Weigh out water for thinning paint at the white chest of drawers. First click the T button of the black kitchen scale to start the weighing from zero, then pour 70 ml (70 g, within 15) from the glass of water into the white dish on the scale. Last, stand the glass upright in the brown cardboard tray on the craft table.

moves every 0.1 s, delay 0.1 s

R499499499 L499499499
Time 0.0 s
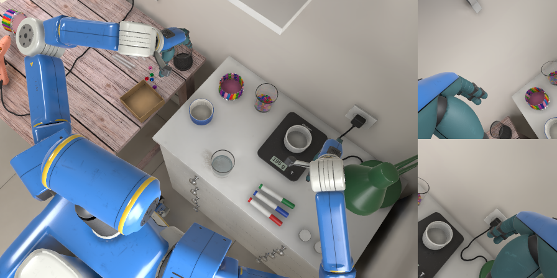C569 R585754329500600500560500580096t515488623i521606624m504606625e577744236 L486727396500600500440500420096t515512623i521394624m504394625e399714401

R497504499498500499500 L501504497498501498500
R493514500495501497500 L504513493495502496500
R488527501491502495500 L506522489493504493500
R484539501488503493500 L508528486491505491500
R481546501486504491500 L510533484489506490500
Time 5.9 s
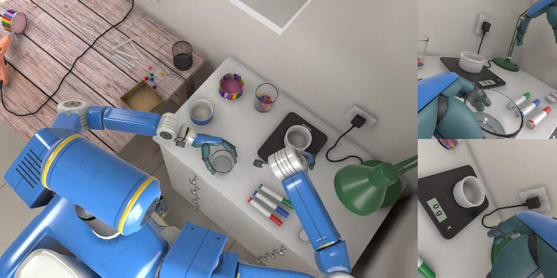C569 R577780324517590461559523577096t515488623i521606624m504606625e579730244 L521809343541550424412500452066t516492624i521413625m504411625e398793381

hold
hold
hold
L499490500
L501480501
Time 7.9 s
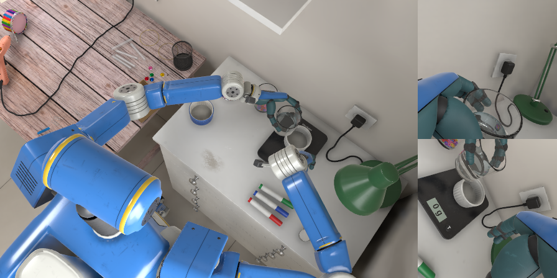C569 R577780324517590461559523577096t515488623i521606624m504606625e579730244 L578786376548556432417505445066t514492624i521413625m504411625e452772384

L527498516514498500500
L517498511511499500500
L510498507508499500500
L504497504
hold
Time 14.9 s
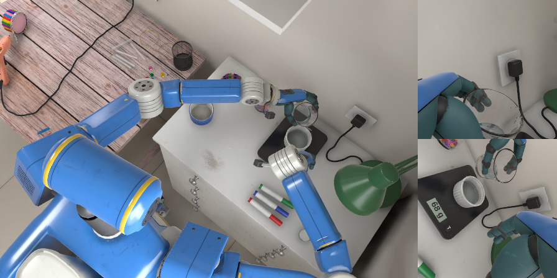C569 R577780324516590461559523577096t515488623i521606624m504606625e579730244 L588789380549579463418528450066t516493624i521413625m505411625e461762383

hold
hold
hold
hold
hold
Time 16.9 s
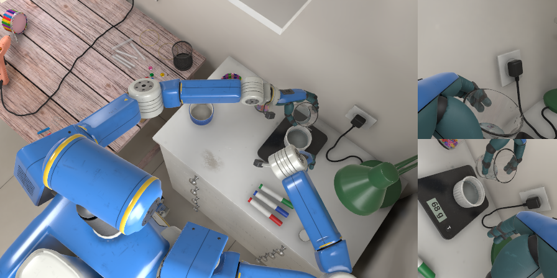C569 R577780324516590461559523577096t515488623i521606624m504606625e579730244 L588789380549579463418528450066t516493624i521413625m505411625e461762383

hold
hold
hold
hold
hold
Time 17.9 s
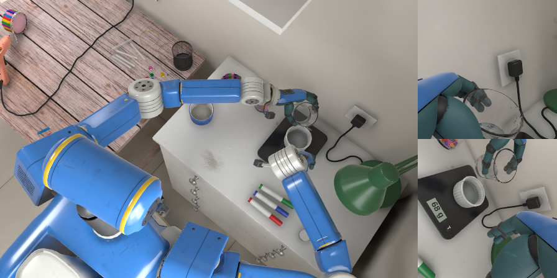C569 R577780324516590461559523577096t515488623i521606624m504606625e579730244 L588789380549579463418528450066t516493624i521413625m505411625e461762383

hold
hold
hold
hold
L495495501497500500500
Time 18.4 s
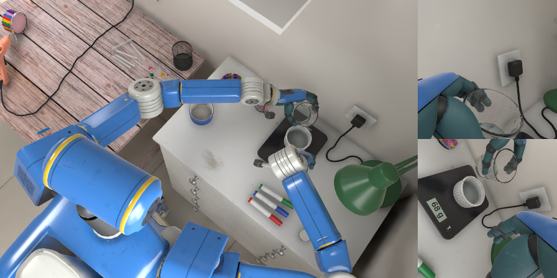C569 R577780324516590461559523577096t515488623i521606624m504606625e579730244 L588789380549579463418528450066t516493624i521413625m505411625e461762383

L491492502493500500500
L485489504488500500500e490500508
L481486505484500500500e487502509
L478485508481500500500e485504509
L476484507480501499500e483507508
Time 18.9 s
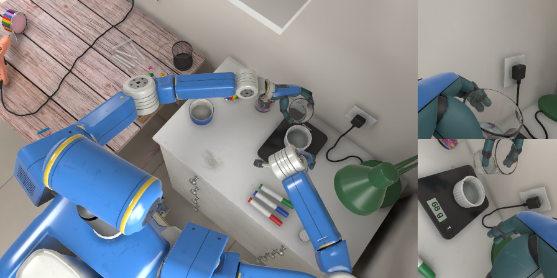C569 R577780324516590461559523577096t515488623i521606624m504606625e579730244 L582784382549569447418516445066t516493624i521413625m505411625e455763386

L470485509480501499500e478510509
L463485510480500499500e470512511
L452490513485500500500
L444494513492501500500
L440498515497501500500
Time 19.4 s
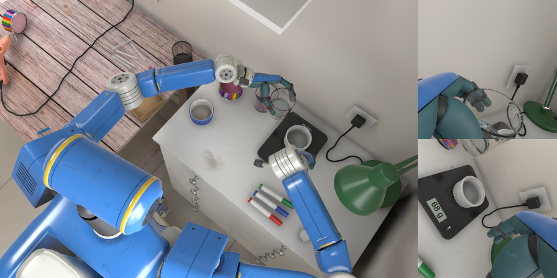C569 R577780324516590461559523577096t515488623i521606624m504606625e579730244 L563779387549552430418500443066t516493624i521413625m504411625e438770393

L439499514
L440501514
L440501514e447505503
L440501514e447503500
L440500514500501500500e449502497
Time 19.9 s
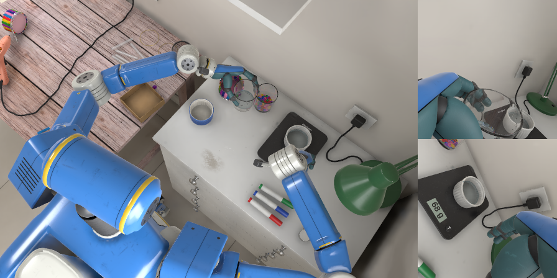C569 R577780324516590461559523577096t515488623i521606624m504606625e579730244 L534780395549551429418500443066t516493624i521413625m504411625e411773396

L440501514e451502494
L441501514t505451486e453501491
L440502514e453500488
L440502514e456499486
L441503514500501500500e459498485
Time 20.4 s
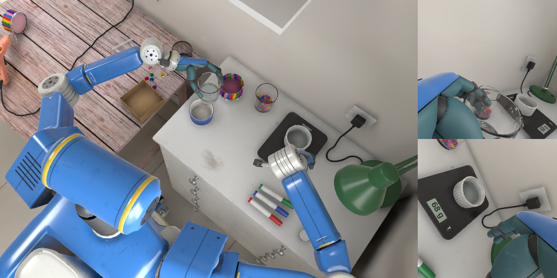C569 R577779324517590461559523577096t515488623i521606624m504606625e579730244 L505781403548551429417500444066t516493624i521413625m504411625e386774392

L441505515e461498483
L442509515e464499481
L443513514e468500480
L444519513e472502480
L447524512e477505480
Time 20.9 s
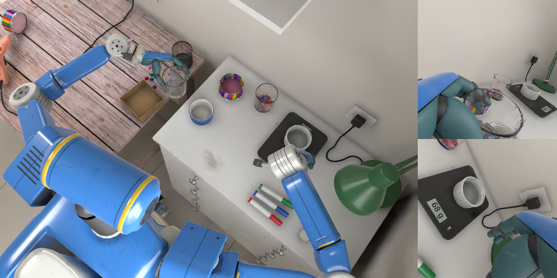C569 R576779324517590461559523577096t515488623i521606624m504606625e579730244 L477787410548551429417500444066t516493624i521413625m504411625e367773382

L451531512e483508482
L455536511500501500500e489510484
L460542509e494513486
L464544508e498514488
L468543507e501513491
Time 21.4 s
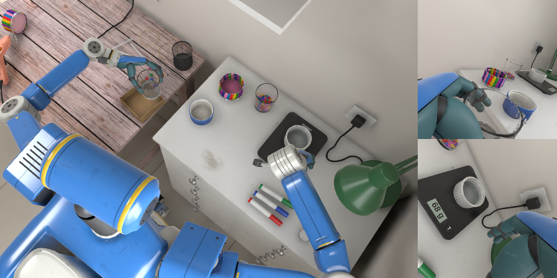C569 R576779324517590461559523577096t515488623i521606624m504606625e579730244 L455807416548550428417500445066t516493624i521413625m504411625e361779374

L473537506
L480527503
L486518502
L493507500
hold
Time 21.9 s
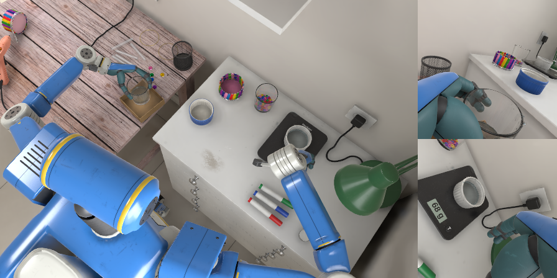C569 R576779324517590461559523577096t515488623i521606624m504606625e579730244 L446820419548550428417500445066t516493624i521413625m504411625e362783371

hold
hold
hold
hold
L501497499t506451486
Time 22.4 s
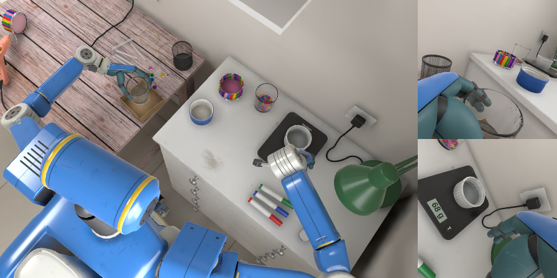C569 R576779324517590461559523577096t515488623i521606624m504606625e579730244 L446820419547551428417500445066t516493624i521413625m504411625e362783371

hold
L501497499
hold
hold
hold
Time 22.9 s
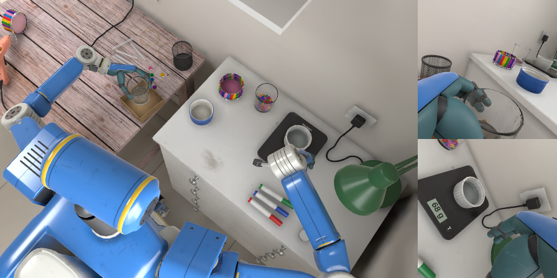C569 R576779324517590461559523577096t515488623i521606624m504606625e579730244 L446820419547551428417500445065t518493624i521413625m504411625e362783371

hold
hold
Lt503451486m500521497
hold
hold
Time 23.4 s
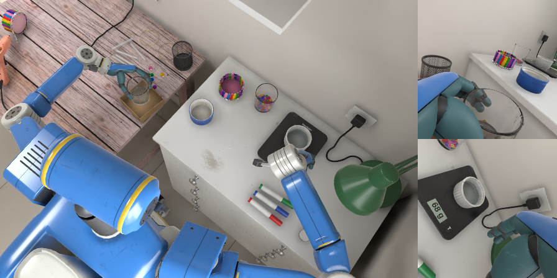C569 R576779324517590461559523577096t515488623i521606624m504606625e579730244 L446820419547551428417500445065t518493624i521413625m504412625e362783371

hold
L500508499
L499520499
L499528499
L499527499
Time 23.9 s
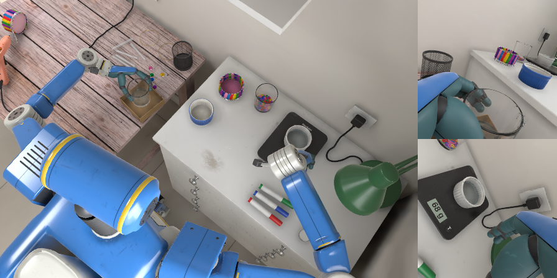C569 R576779324517590461559523577096t515488623i521606624m504606625e579730244 L446827419548550428417500445065t518493624i521413625m504412625e365786371

L500521499
L500514499501500500500t502451486
L500505499
hold
hold
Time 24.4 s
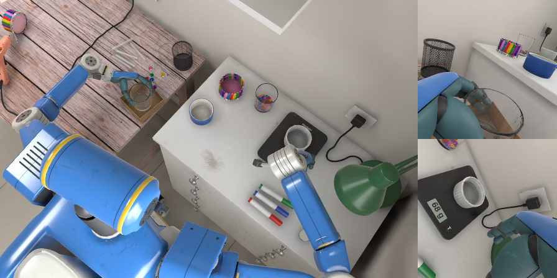C569 R576779324517590461559523577096t515488623i521606624m504606625e579730244 L446833419548551428417501445065t517493624i522413625m504412625e368789371

hold
hold
L499501499t501457490i499528496m500518497
L500503499t500481499i499512500m500508500
Lt500501500i500499500m500499500
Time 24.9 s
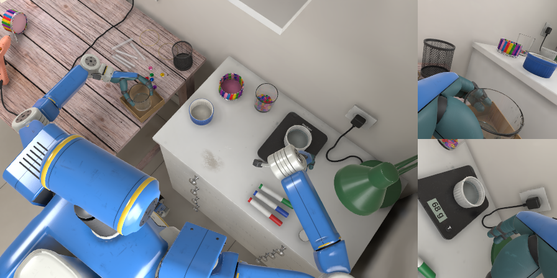C569 R576779324517590461559523577096t515488623i521606624m504606625e579730244 L446834419548551428417501445066t517493624i522413625m505412625e368789371

Lt500502500i500497500m500497500
L499502499t500503500i500495500m500495500
Lt499514499i499487500m500486500
Lt498520498i499483499m499485500
L499496500t498514498i500489498
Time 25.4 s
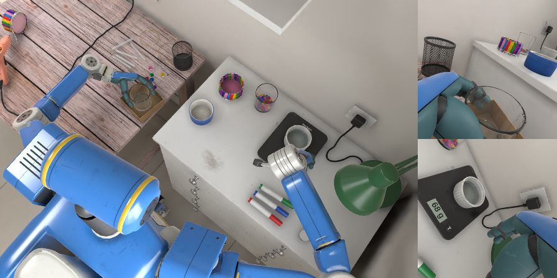C569 R576779324517590461559523577096t515488623i521606624m504606625e579730244 L446835419548551428417500445095t517508624i521398625m505398626e368789371

L496492505t499505499i500496499
L491488512
L486484519t500499501
L483479523
L483471524
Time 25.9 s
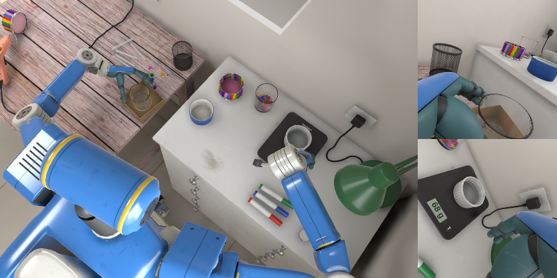C569 R576779324517590461559523577096t515488623i521606624m504606625e579730244 L441829426548551428417500445096t516513623i521394624m504394626e369785375

L483465522e500480516
L486462519e498479515
L488463516
L491472511t499500500
L493480507
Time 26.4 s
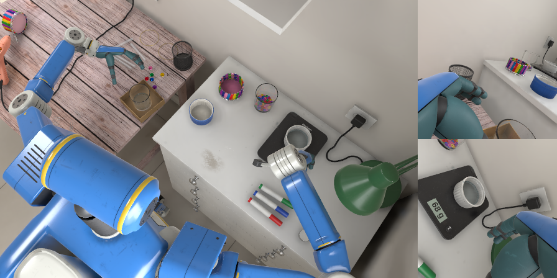C569 R576779324517590461559523577096t515488623i521606624m504606625e579730244 L435813436548551428417500445096t516513623i521394624m504394626e368777381

L497490503
hold
L500498499
hold
L500498499
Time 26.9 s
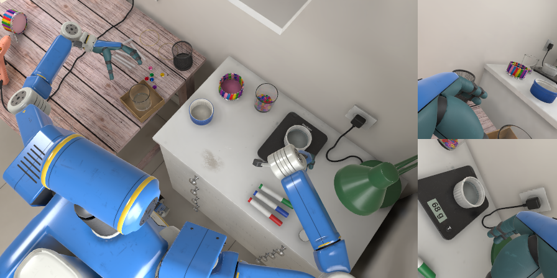C569 R576779324517590461559523577096t515488623i521606624m504606625e579730244 L434810437548551428417500445096t515512623i521394624m504394626e369776382

hold
hold
hold
hold
hold
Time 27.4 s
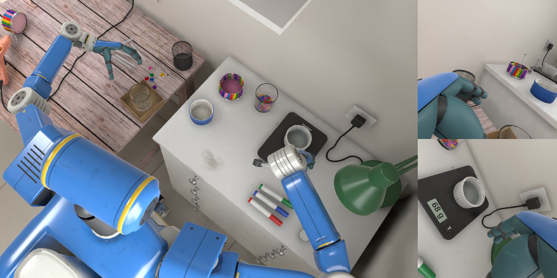C569 R576779324517590461559523577096t515488623i521606624m504606625e579730244 L434810437548551428417500445096t515512623i521394624m504394626e369776382

hold
hold
hold
hold
hold
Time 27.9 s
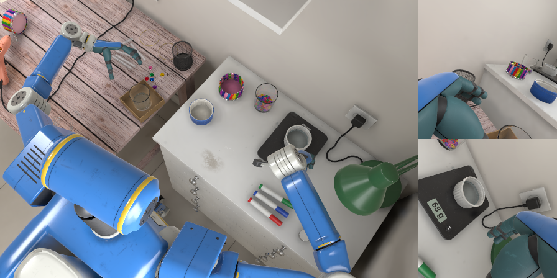C569 R576779324517590461559523577096t515488623i521606624m504606625e579730244 L434810437548551428417500445096t515512623i521394624m504394626e369776382

hold
hold
hold
hold
hold
